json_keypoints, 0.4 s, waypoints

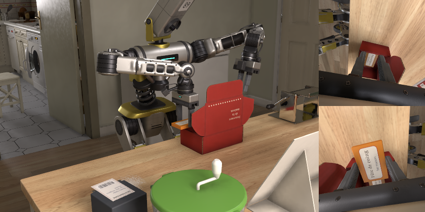R 398 -115 891, 0 -1 -100, -100 -5 0, 60. L 377 207 972, 0 -26 -97, 100 2 -1, 28. Base. Camera 1569 -971 1397, -81 51 -29, 54 84 -3
{"right": {"points": [397.6, -113.9, 1010.6, 437.2, -112.7, 890.6, 357.8, -116.5, 890.7]}, "left": {"points": [376.5, 238.5, 1087.9, 400.8, 208.0, 971.9, 352.4, 206.8, 972.1]}, "base": [0.0, 0.0, 0.000]}

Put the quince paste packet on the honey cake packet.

{"right": {"points": [400.3, 15.6, 1004.5, 438.2, 15.8, 884.6, 362.7, 14.9, 884.5]}, "left": {"points": [376.6, 238.8, 1087.5, 401.0, 208.1, 971.5, 352.5, 207.0, 971.8]}, "base": [0.0, 0.1, 0.000]}
